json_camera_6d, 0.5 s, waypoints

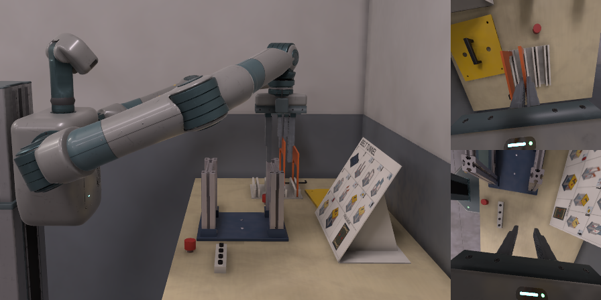R 141 19 1444, 0 98 19, 100 0 0, 42. L 216 -20 2099, 0 98 19, -100 0 1, 5. Base. Camera 580, 0 -98 -20
{"right": {"position": [0.141, 0.019, 1.444], "rotation": [0.002, -0.195, 0.981, 1.000, 0.004, -0.001], "gripper": 0.042}, "left": {"position": [0.216, -0.020, 2.099], "rotation": [-0.006, 0.194, -0.981, -1.000, -0.001, 0.006], "gripper": 0.005}, "base": [0.000, 0.000, 0.000]}

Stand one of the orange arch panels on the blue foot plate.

{"right": {"position": [0.141, 0.019, 1.443], "rotation": [0.002, -0.195, 0.981, 1.000, 0.004, -0.001], "gripper": 0.042}, "left": {"position": [0.157, -0.108, 1.964], "rotation": [0.532, 0.162, -0.831, -0.847, 0.113, -0.520], "gripper": 0.000}, "base": [0.000, 0.000, 0.000]}
